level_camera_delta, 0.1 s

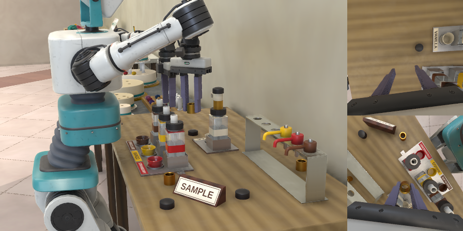R 50 367 1491, 1 100 0, -85 1 53, 33. L -30 421 1822, 0 100 1, 35 0 -94, 69. Base. Camera 1364, -1 25 97, 100 3 0

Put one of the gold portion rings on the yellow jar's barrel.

R455476528500500500490 L500500500500500500500 B500500500
